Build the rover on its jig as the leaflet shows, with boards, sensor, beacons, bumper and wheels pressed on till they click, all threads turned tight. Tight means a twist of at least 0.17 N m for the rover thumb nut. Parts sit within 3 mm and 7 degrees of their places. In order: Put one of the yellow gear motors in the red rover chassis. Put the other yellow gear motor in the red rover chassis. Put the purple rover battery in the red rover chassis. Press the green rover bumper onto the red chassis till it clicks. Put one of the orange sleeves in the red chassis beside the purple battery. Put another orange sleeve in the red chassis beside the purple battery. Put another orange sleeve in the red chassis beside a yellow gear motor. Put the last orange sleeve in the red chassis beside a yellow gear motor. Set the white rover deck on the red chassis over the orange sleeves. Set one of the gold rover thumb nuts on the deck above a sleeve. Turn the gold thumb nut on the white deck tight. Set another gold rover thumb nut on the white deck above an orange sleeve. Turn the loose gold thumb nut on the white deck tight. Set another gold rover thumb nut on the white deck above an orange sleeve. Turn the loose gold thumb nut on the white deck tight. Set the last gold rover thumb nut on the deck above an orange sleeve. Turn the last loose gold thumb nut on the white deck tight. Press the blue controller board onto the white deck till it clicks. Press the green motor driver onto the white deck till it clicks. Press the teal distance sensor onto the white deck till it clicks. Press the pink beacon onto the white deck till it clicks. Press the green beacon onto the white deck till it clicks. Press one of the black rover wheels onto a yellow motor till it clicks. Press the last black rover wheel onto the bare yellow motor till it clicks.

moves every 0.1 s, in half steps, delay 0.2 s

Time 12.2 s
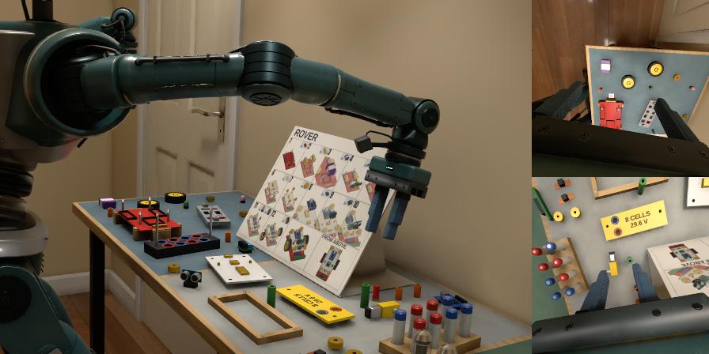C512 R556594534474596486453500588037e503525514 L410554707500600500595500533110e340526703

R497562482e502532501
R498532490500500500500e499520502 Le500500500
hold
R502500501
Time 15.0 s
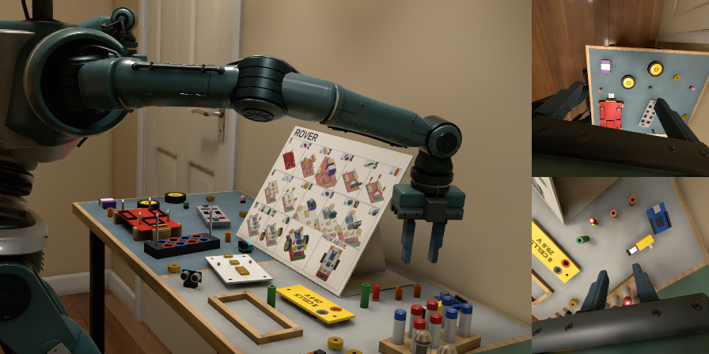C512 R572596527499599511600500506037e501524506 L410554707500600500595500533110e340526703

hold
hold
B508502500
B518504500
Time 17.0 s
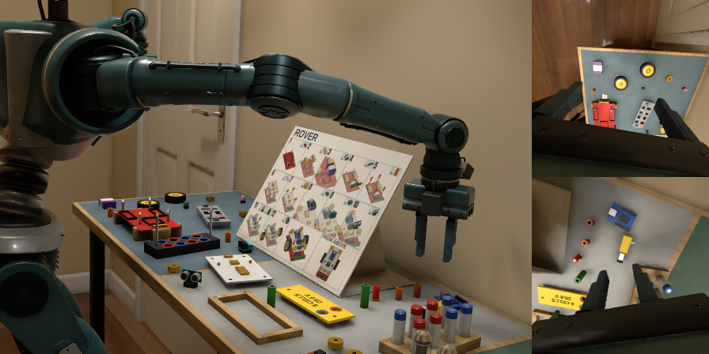C512 R579596532503600504582500443037e507523511 L416554712500600500595500533110e346526708

R499526502497548503500
R500548500499526502500
R501568498
R500566500500502500500
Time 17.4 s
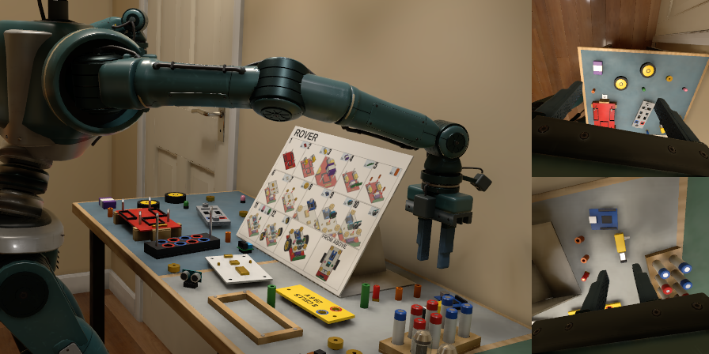C512 R579599532500600500551500414037e508525515 L416554712500600500595500532110e346526708

R500550500
R500526500
hold
hold
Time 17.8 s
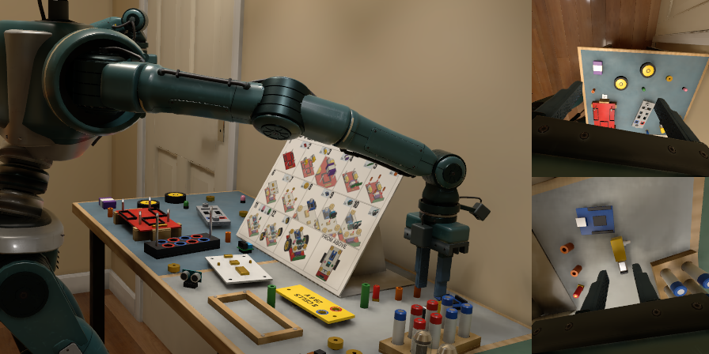C512 R579612532500600500549500413037e509533519 L416554712500600500595500533110e346526708

R500500500
R501504498
R499522494
R498538490
R496540492
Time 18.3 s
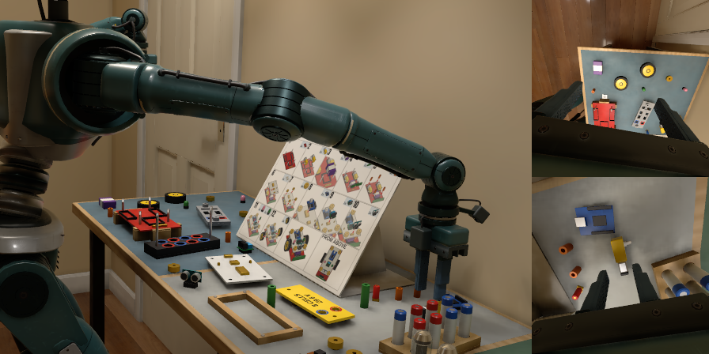C512 R579613532500600500549500413037e509534520 L416554712500600500595500533110e346526708

R498532496500500500463
R500518500
hold
hold
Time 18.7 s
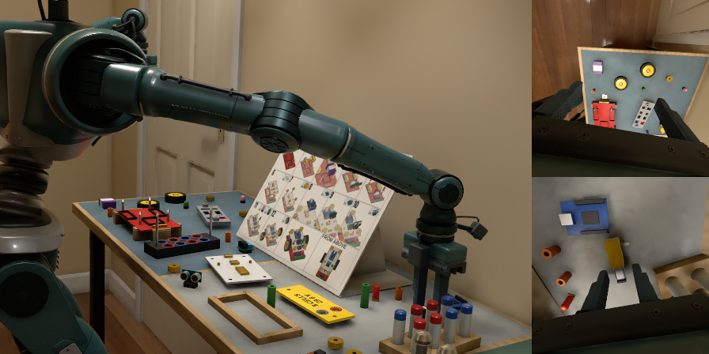C512 R579620531500600500549500413032e509539522 L416554712500600500595500533110e346526708

hold
hold
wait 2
R490470500500492500500
R477442500500482500500
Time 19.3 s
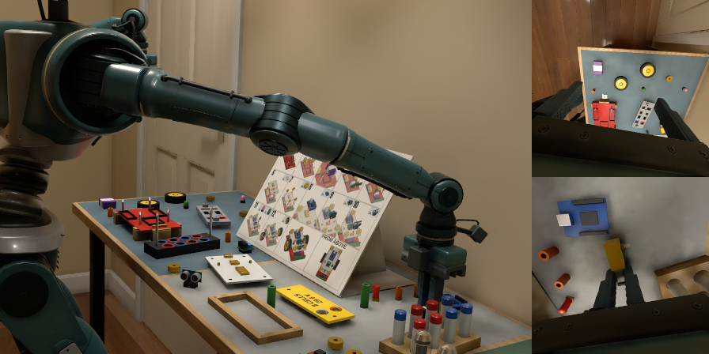C512 R579621531500600500549500413014e509540522 L416554712500600500595500533110e346526708

R454436499500468500500
R435450501499454502500
R423456503499444502500
R405460503500430503500
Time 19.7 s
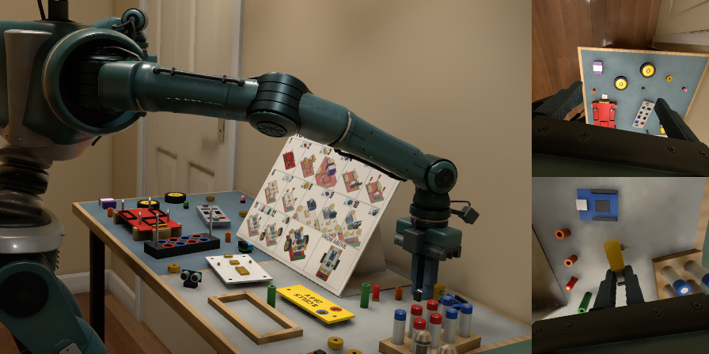C512 R574612531501600500560500420014e506529511 L416554712500600500595500533110e346526708

R387468504500416503500e435496402
R382472510502408501500e433514410
R385474518502406501500
R394476536499408502500
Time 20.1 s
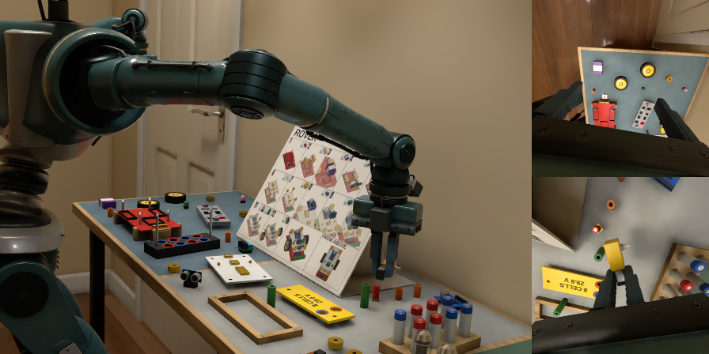C512 R554603531500600500591499460014e495522491 L416554712500600500595500533110e346526708

R402480552499408502500
R414480569499408502500
R422482581500408503500
R430486587500408503500e532478534
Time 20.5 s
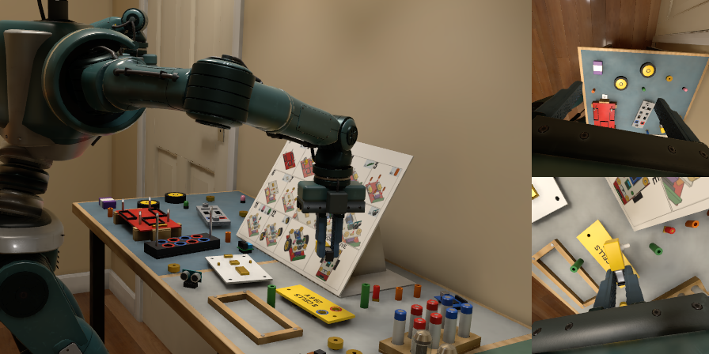C512 R529597540501600500594499535014e486524480 L416554712500600500595500533110e346526708

R434486585499408502500e539476541
R439486582500408500500e541480551
R440490580502408501500e542482560
R442496582502414501500
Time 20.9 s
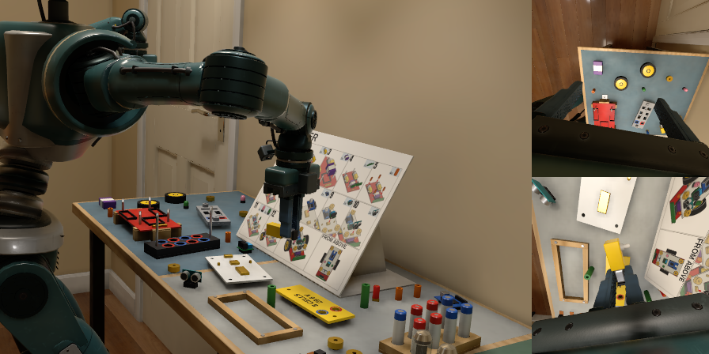C512 R515594556500600500557500582014e492521486 L416554712500600500595500533110e346526708

R443502583500424500500
R455512572500448500500
R470516553502472501500
R486512527502490501500
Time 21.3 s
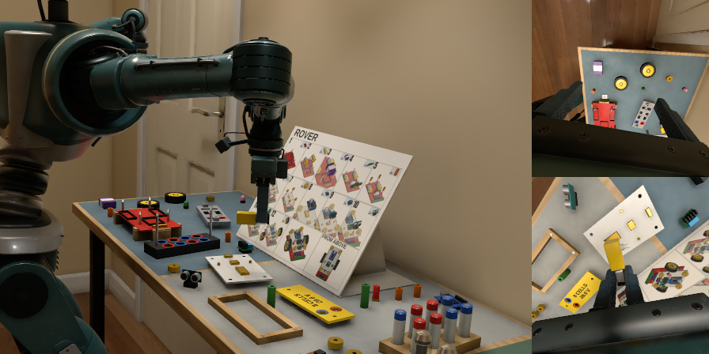C512 R501594575501600500491500600014e503517505 L416554712500600500595500533110e346526708

R495504509
R499500502500500500500
hold
B499501500
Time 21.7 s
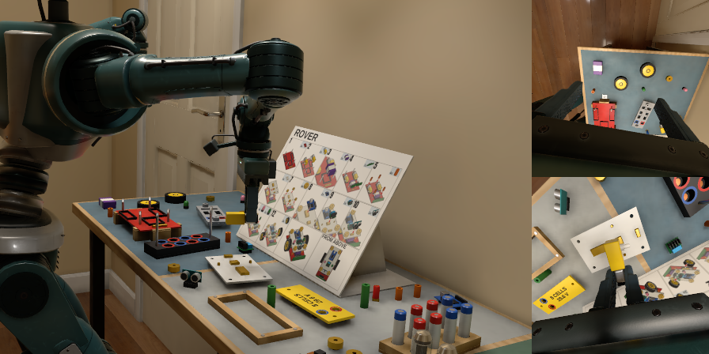C512 R498596580500600500484500599014e505518509 L416554712500600500595500532110e346526708

B491504500
B478511500
B467516500
R496496499 B465518500
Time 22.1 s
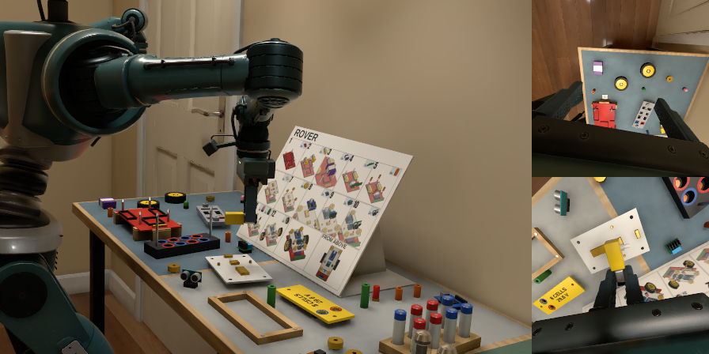C512 R497596580500600500483500599014e504518509 L415554712500600500595500532110e345526708

R500498500 B472514500
B486507500
hold
hold
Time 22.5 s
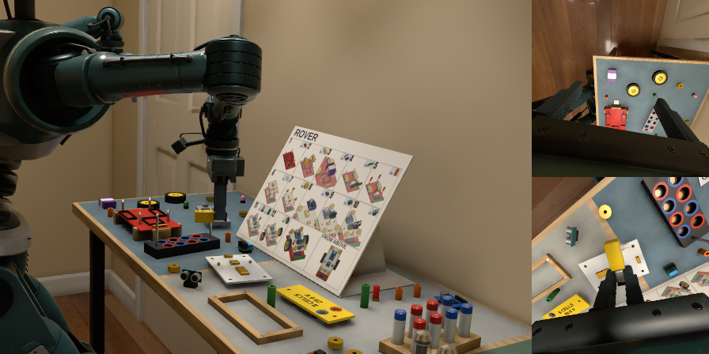C512 R481595580500600500484500599014e489518508 L399554712501600500595500533110e330526708

hold
hold
hold
hold
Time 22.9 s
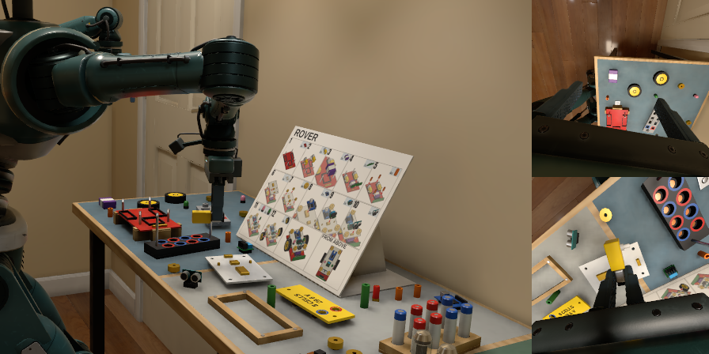C512 R481596580500600500484500599014e488518508 L399554712500600500595500532110e329526708

R487488516500488500500
R468478536500472500500
R447482563500452500500
R432494581500436500500
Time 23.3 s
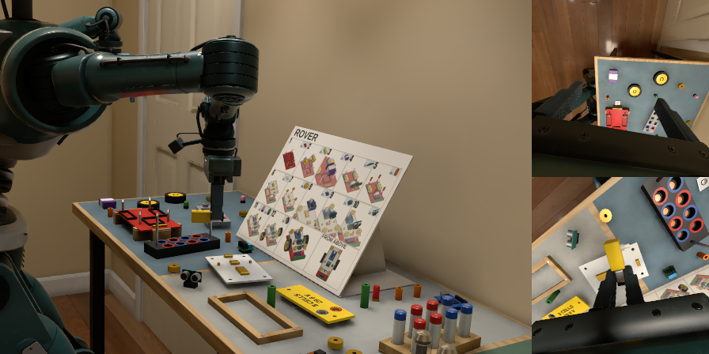C512 R480595581500600500480500598014e488517509 L399554711500600500595500533110e329526708

R424500591500430500500e518492625
R422500594500428500500e508492630
R422500594502428501500e495498630
R421500595502426501500
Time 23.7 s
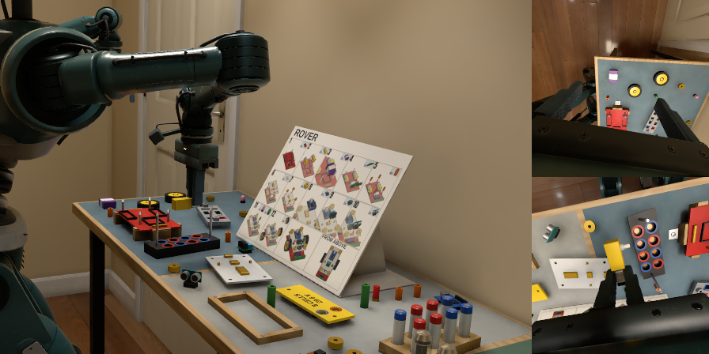C512 R467592597500600500441501581014e493515530 L399554712500600500595500533110e329526708

R422500594502426501500
R422500594502428501500
R422500594500428500500
R422500594500428500500
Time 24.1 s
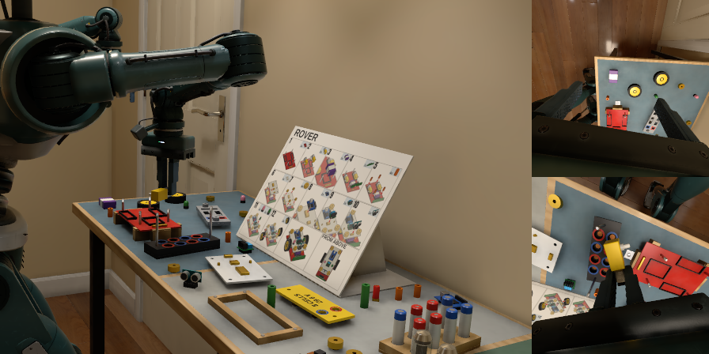C512 R450593617500600500407500538014e490516558 L399554712500600500595500533110e329526708

R422502594502426501500
R426508589502428501500
R440532575500440500500
R456556554501458498500
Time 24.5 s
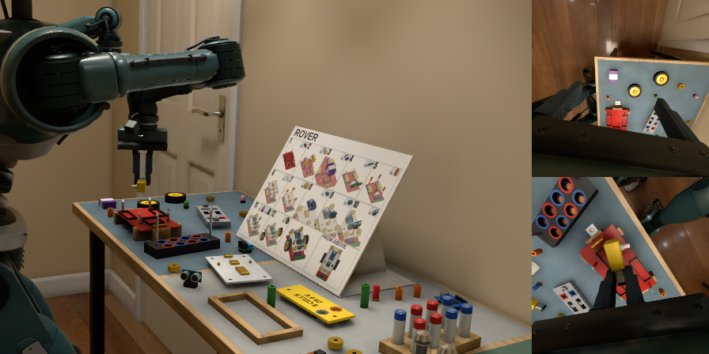C512 R432593638500600499401500484014e479519582 L399554712500600500595500533110e329526708

R479562529503478500500
R494554511
R502532501
hold
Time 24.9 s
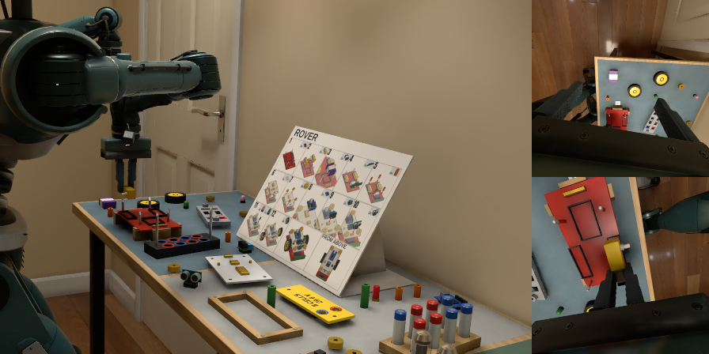C512 R422602650500600499412500452014e469527594 L399554712500600500595500533110e329526708

R500500500
hold
R500502500499500502500
R499512504497498513500
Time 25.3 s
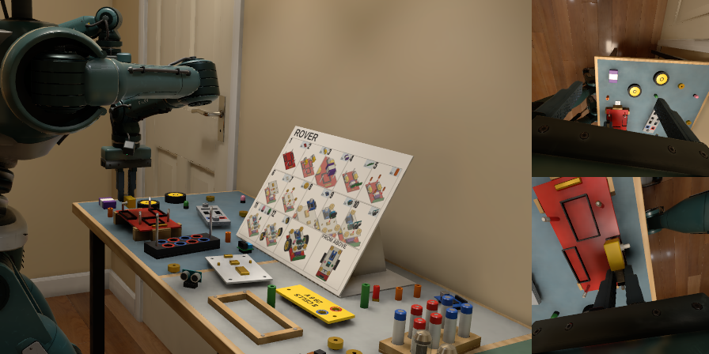C512 R422606650500600500412500452014e468529594 L399554712500600500595500533110e329526708

R498522506496498525500
R499520504498498522500
R499514502500500513500
R500508500
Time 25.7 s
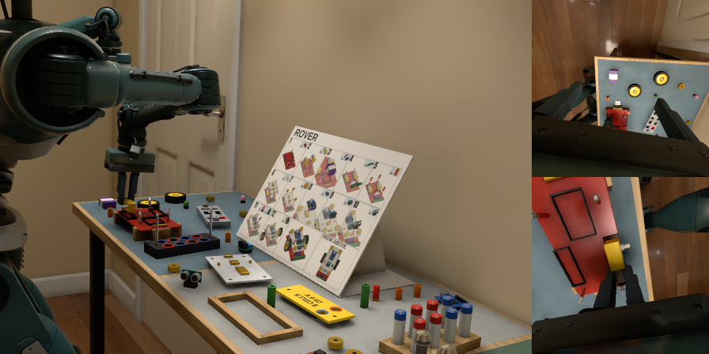C512 R422610651487599498413488451014e470535592 L399554712500600500595500533110e329526708

R503506500499500502500
R504504498
R504502498500500497500
R503504500503500490500
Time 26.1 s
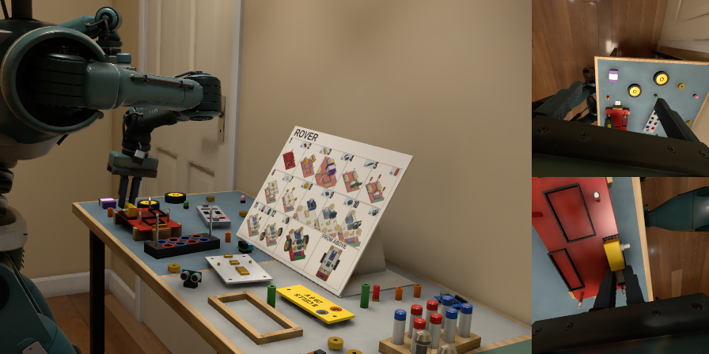C512 R422611651485599497414485451014e470536592 L399554712500600500595500533110e329526708

R500506500504500483500
R496512499502500481500
R494514501503500484500
R494512501503500493500
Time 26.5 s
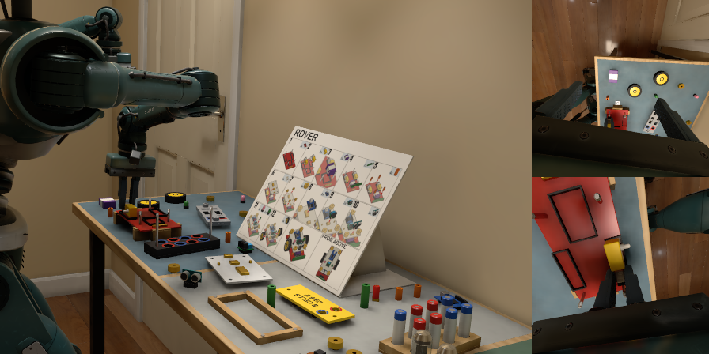C512 R422612651494600499413494451014e469535593 L399554712500600500595500533110e329526708

hold
hold
hold
hold
R498508499
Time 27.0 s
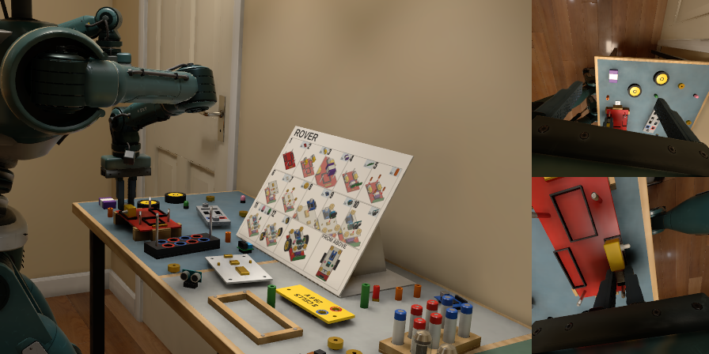C512 R422612651500600500413500451014e467533595 L399554711500600500595500532110e329526708

R500504500
hold
R500500500
R500504500502500501500
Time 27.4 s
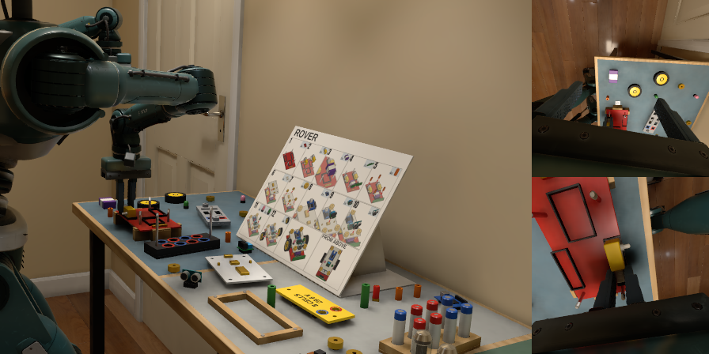C512 R422613651499600500413499451014e467533595 L399554712500600500595500533110e329526708

R499506502502500504500
R498506499502500504500
R497506500502500504500
R497508500502500504500
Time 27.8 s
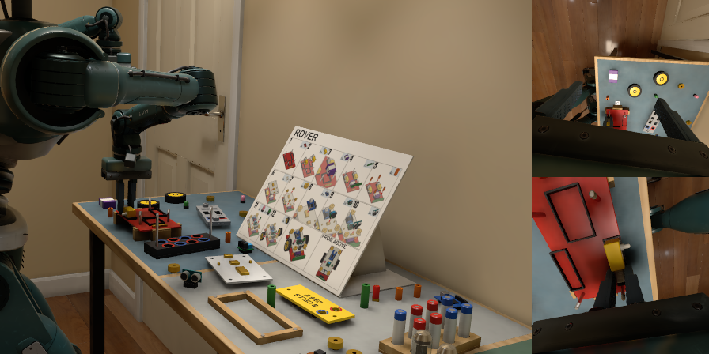C512 R422613651498600501413498451014e468534595 L399554712500600500595500533110e329526708

hold
R497506500502498504500
R498504499
R498504499500500503500
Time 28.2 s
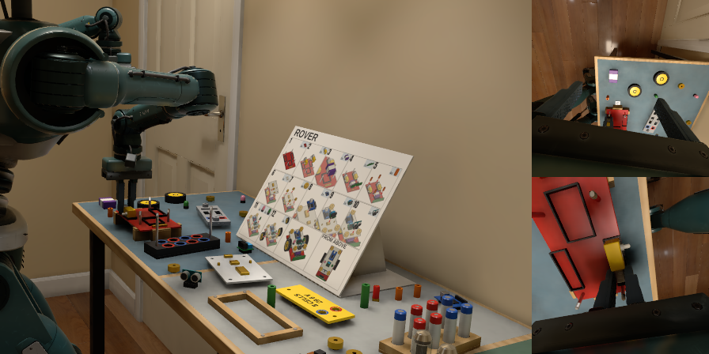C512 R422613651497600501413498451014e468534595 L399554711500600500595500532110e329526708

R498504499499500502500
hold
hold
R498504499
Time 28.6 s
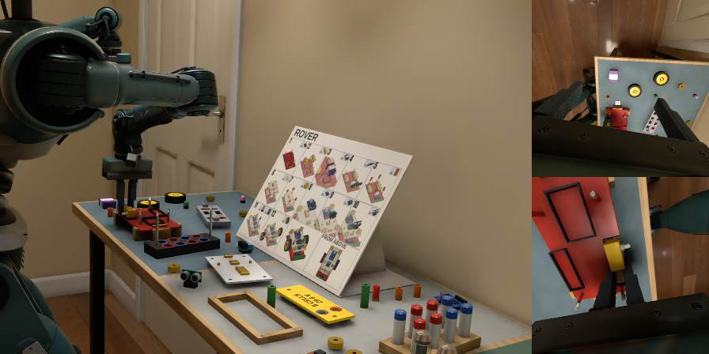C512 R422613651496600500413497450014e468534594 L399554712500600500595500533110e329526708

R497504497
R497504500
hold
R500504503
hold
R502504501
hold
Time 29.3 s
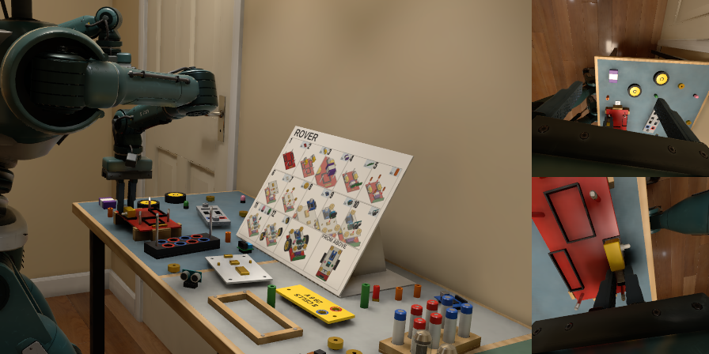C512 R422613651496600500413496451014e468534595 L399554711500600500595500533110e329526708

R503504500
hold
R503504497
hold
R498504499
R496504499
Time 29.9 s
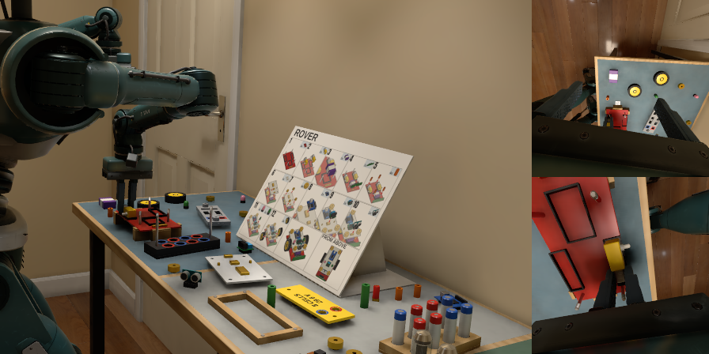C512 R422613650496600500413496451014e468534594 L399554712500600500595500533110e329526708

hold
R494504501
R495504503
R493504505
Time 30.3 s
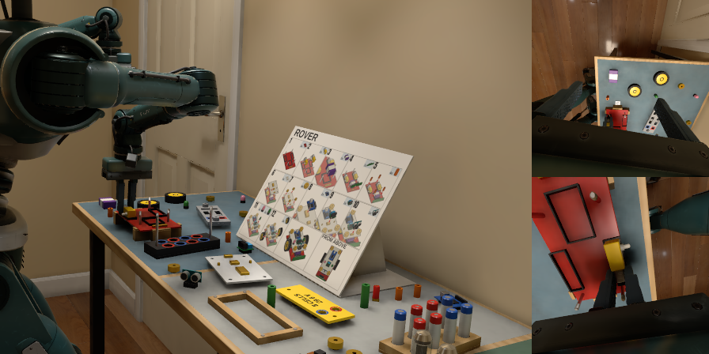C512 R422613650496600500413497451014e468534594 L399554712500600500595500533110e329526708

R492504504
R495504503
R496504505
R499504504
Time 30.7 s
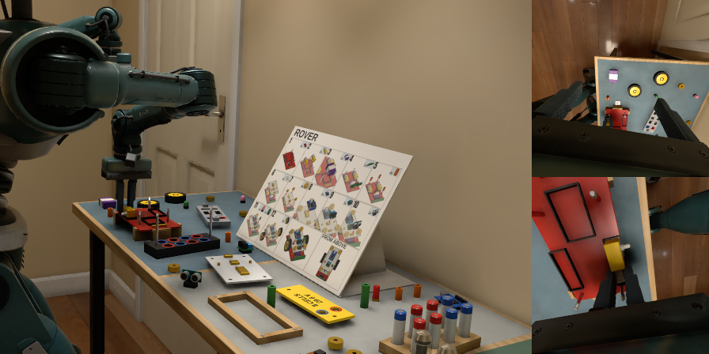C512 R421613651497600500413497451014e467534595 L399554712500600500595500533110e329526708

hold
R501504506
R503504505
R505504507
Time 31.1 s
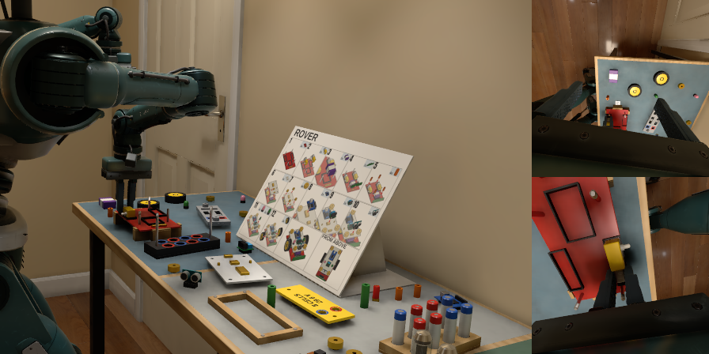C512 R421613651496600499413496451014e467534595 L399554711500600500595500533110e329526708

R506504505
R506504502
R506504499
hold
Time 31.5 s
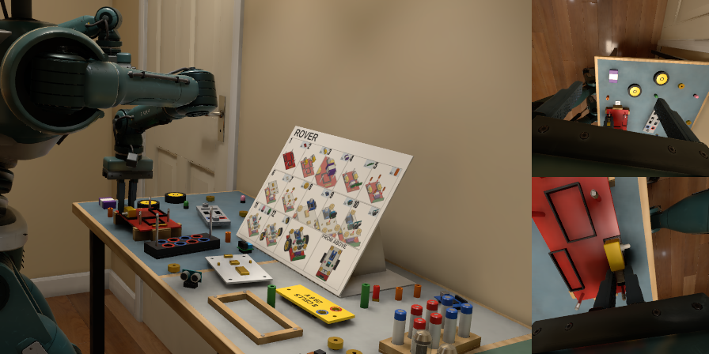C512 R422613651496600499413496451014e468535595 L399554711500600500595500533110e329526708

R505504497
R508504493
R505504494
R504504495
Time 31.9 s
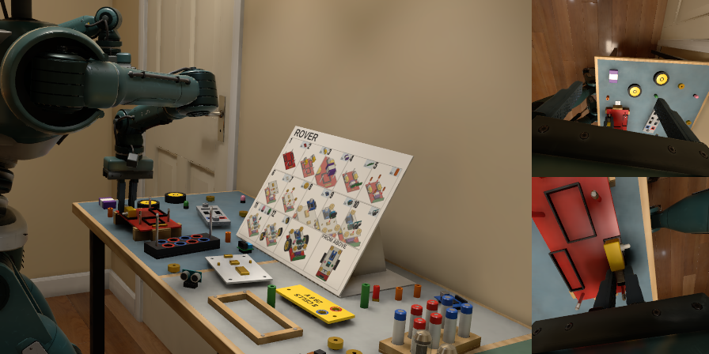C512 R422613651495600500413496451014e468534594 L399554712500600500595500533110e329526708

R502506494
R501504493
R499506492
R499504492
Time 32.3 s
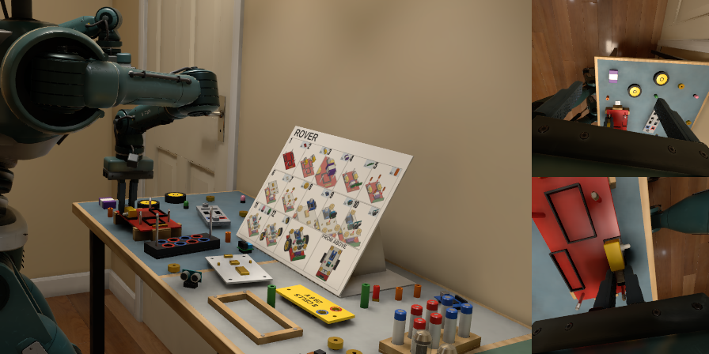C512 R422613651495600501413496451014e469534594 L399554712500600500595500533110e329526708

R498506490
R496506492497500500500
R497506495497498500500
R497504497
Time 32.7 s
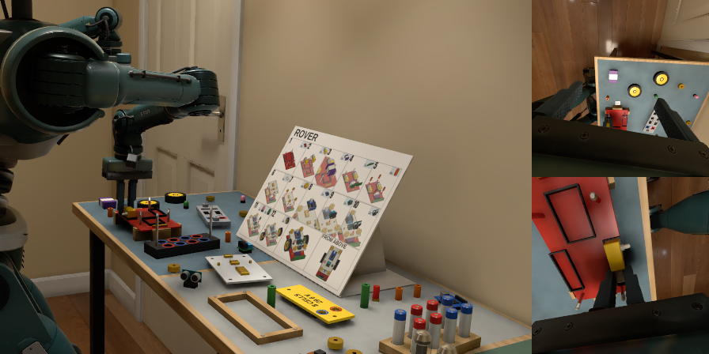C512 R422613650496600501413497450014e469534594 L399554712500600500595500533110e329526708

R497504500499496502500
R498506499
R498506496
R498504496
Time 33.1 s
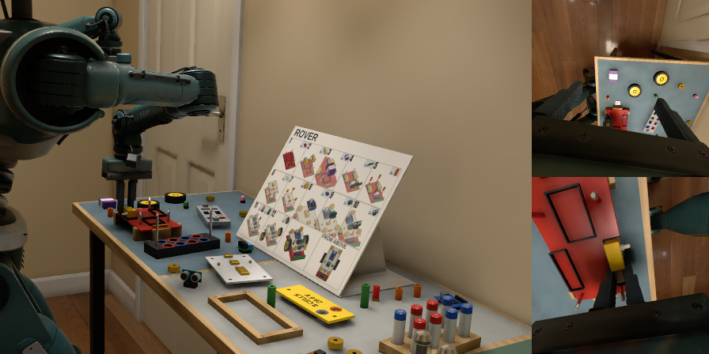C512 R422613650496600500414497449014e468534594 L399554711500600500595500532110e329526708

R498504499500502503500
hold
hold
hold
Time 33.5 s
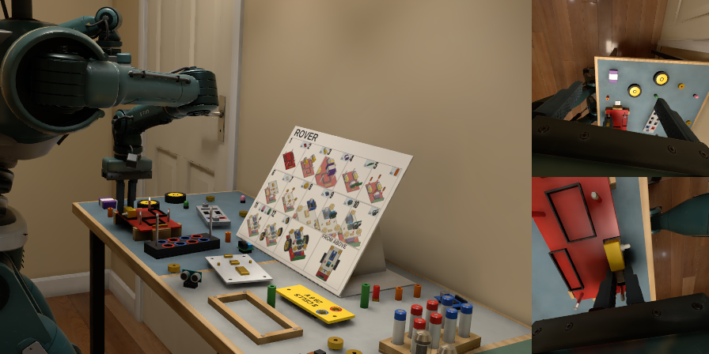C512 R422613650496600500414497449014e468534594 L399554712500600500595500533110e329526708

R498506499500498500500
R500504500
R498504499502496501500
hold
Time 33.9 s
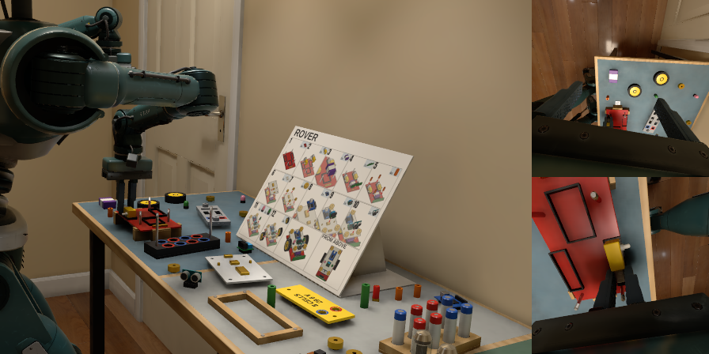C512 R422613650496600500414497449014e468534594 L399554712500600500595500533110e329526708

hold
R497504500
R497504500499502502500
hold
R498504499502502501500
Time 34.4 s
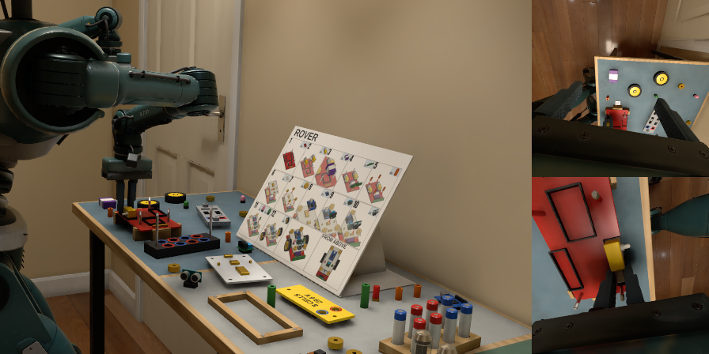C512 R422613650496600500414497448014e468534594 L399554712500600500595500533110e329526708

R498504499502500501500
hold
hold
R498504499502498501500
R497504500
